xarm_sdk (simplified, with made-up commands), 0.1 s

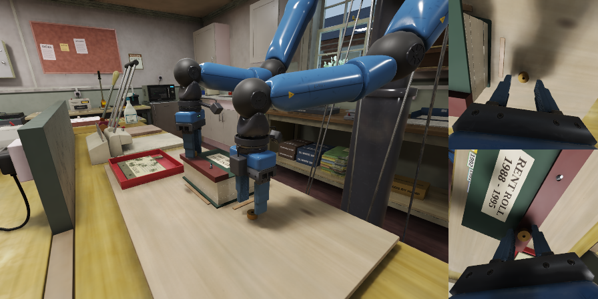R 583 -208 128, 1 0 -100, 78 63 0, 36. L 562 37 69, 0 0 -100, 0 100 0, 49. Base. Camera 830 349 321, -52 -80 -30, -84 55 -3
right.set_servo_cartesian([583.0, -207.5, 128.1, 179.7, 0.5, 128.9])
right.set_gripper_position(327)
left.set_servo_cartesian([562.4, 37.0, 68.9, -179.9, -0.1, -179.8])
left.set_gripper_position(444)
base.move(0.0, 0.0, 0.0)

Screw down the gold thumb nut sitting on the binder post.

right.set_servo_cartesian([582.5, -208.3, 129.8, 179.7, 0.4, 128.3])
right.set_gripper_position(456)
left.set_servo_cartesian([560.5, 36.4, 55.5, -179.9, 0.0, -179.8])
left.set_gripper_position(345)
base.move(0.0, -0.1, 0.0)
